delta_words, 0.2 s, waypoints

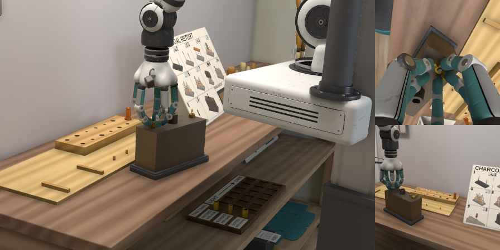R -58 439 1482, 0 100 1, -50 0 87, 24, tips 0 -20 146, 20 -6 147, 12 17 147, -11 16 147, -20 -6 147. Base. Camera 580, 2 29 96, 100 -6 0

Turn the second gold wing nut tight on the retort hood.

R right 1 near 2 cw 27 close 1t500500501i500500500m498499500r500499500l500500500 B500500500
